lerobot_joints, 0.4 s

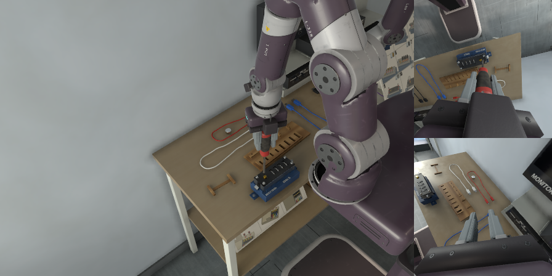R joints 27 8 57 105 98 45 -10, 409 -191 218, 52 53 -67, 84 -45 29, 26. L joints -1 16 6 145 -1 13 157, 294 185 244, 1 0 -100, 43 90 1, 30. Torso joints 813. Base. Camera -156 618 940, 60 -34 -73, -59 -80 -11
{"right_j1.pos": 27.3, "right_j2.pos": 7.6, "right_j3.pos": 57.2, "right_j4.pos": 105.1, "right_j5.pos": 97.8, "right_j6.pos": 45.4, "right_j7.pos": -9.8, "right_grip.pos": 28, "left_j1.pos": -1.2, "left_j2.pos": 15.9, "left_j3.pos": 6.3, "left_j4.pos": 144.6, "left_j5.pos": -1.1, "left_j6.pos": 12.7, "left_j7.pos": 156.8, "left_grip.pos": 32, "t1.pos": 812.9, "forward.pos": 0.0, "left.pos": 0.0, "turn_left.pos": 0.0}

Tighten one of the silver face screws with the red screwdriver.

{"right_j1.pos": 27.3, "right_j2.pos": 7.6, "right_j3.pos": 57.2, "right_j4.pos": 105.1, "right_j5.pos": 97.8, "right_j6.pos": 45.4, "right_j7.pos": -9.8, "right_grip.pos": 28, "left_j1.pos": 0.0, "left_j2.pos": 17.5, "left_j3.pos": 8.6, "left_j4.pos": 145.3, "left_j5.pos": -1.9, "left_j6.pos": 8.2, "left_j7.pos": 159.8, "left_grip.pos": 0, "t1.pos": 813.0, "forward.pos": 0.0, "left.pos": 0.0, "turn_left.pos": 0.0}
